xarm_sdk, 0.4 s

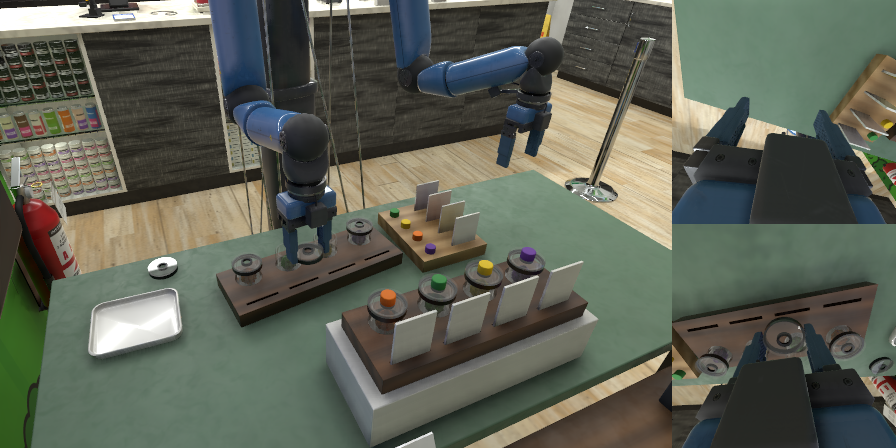R 429 -263 956, 0 0 -100, -6 -100 0, 56. L 455 296 1012, 0 0 -100, 0 -100 0, 94. Base. Camera 1001 -597 1466, -68 47 -56, 56 83 1
right.set_servo_cartesian([428.7, -263.4, 955.8, 179.8, -0.1, -3.6])
right.set_gripper_position(506)
left.set_servo_cartesian([455.4, 296.2, 1011.7, -180.0, 0.0, 0.0])
left.set_gripper_position(850)
base.move(0.0, 0.0, 0.0)

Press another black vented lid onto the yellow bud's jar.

right.set_servo_cartesian([381.4, -201.7, 962.4, 180.1, 0.1, -3.6])
right.set_gripper_position(415)
left.set_servo_cartesian([455.4, 296.1, 1011.8, -180.0, 0.0, 0.0])
base.move(0.0, -0.1, 0.0)
